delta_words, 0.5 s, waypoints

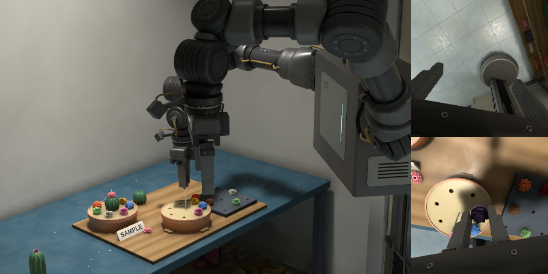R -79 768 1932, 0 100 0, 30 0 95, 27. L -11 447 1151, 0 100 0, -11 0 99, 110. Camera 897, -1 31 95, 100 2 0

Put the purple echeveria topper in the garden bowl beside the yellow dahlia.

R left 15 down 4 near 7 tipaway 0 close 3 L right 1 up 1 tipaway 0
